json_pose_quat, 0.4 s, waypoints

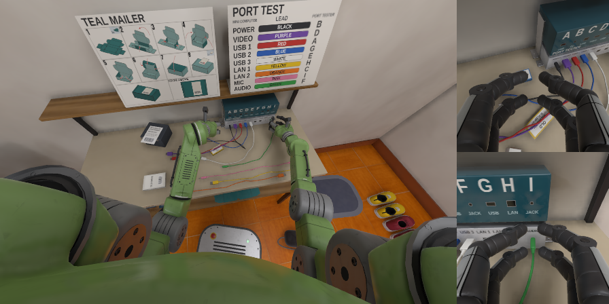R 743 -178 80, 91 30 -28, 31 -95 0, 12, tips 18 -14 146, 18 14 146, -18 15 146, -18 -15 146. L 585 157 161, 74 -2 -67, -2 -100 1, 13, tips 18 15 146, 18 -14 147, -18 -14 147, -18 14 147. Base. Camera 102 9 732, 52 7 -85, 13 -99 0
{"right": {"position": [0.743, -0.178, 0.080], "rotation": [0.094, -0.790, -0.127, -0.593], "gripper": 0.012, "thumb": [0.018, -0.014, 0.146], "index": [0.018, 0.014, 0.146], "middle": [-0.018, 0.015, 0.146], "ring": [-0.018, -0.015, 0.146]}, "left": {"position": [0.585, 0.157, 0.161], "rotation": [0.007, 0.914, -0.007, 0.406], "gripper": 0.013, "thumb": [0.018, 0.015, 0.146], "index": [0.018, -0.014, 0.147], "middle": [-0.018, -0.014, 0.147], "ring": [-0.018, 0.014, 0.147]}, "base": [0.000, 0.000, 0.000]}

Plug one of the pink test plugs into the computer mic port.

{"right": {"position": [0.728, -0.195, 0.112], "rotation": [0.055, -0.785, -0.099, -0.609], "gripper": 0.013, "ring": [-0.018, -0.016, 0.146]}, "left": {"position": [0.584, 0.157, 0.162], "thumb": [0.018, 0.015, 0.147], "index": [0.018, -0.015, 0.147], "middle": [-0.018, -0.015, 0.147], "ring": [-0.018, 0.015, 0.147]}, "base": [0.000, 0.000, 0.001]}
